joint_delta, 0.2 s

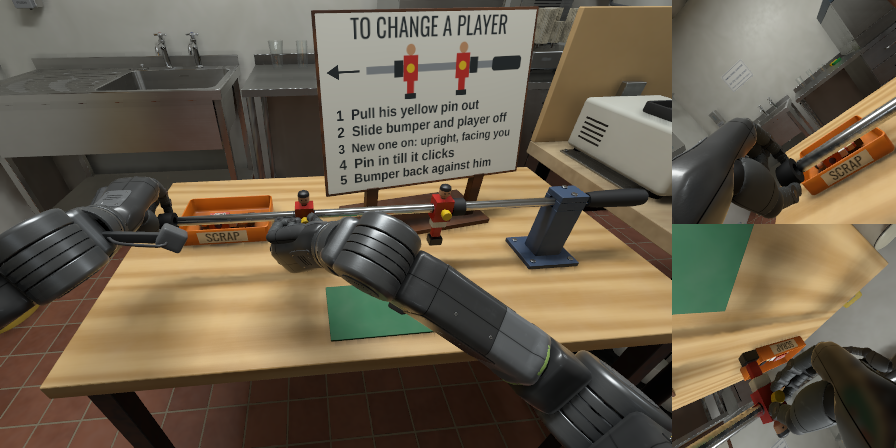R joints 69 13 -54 108 -151 69 98, 589 68 127, 99 11 -10, -15 81 -57, 8, tips 15 33 125, 25 58 126, 6 55 125, -10 43 56, -22 42 51. L joints 65 60 -45 122 22 -72 60, 588 295 131, 57 7 -82, -81 -11 -58, 14, tips 17 -27 124, 16 -66 125, 7 -45 62, -10 -43 56, -22 -41 51. Torso joints 188. Camera 165 5 437, 81 2 -59, 3 -100 0

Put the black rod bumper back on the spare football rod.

R502502498504502504506502t500499500i500502500m500502500r500500500l500500500 L506481494501489482501486t500485495i502515496m500501501r500500500l500500500
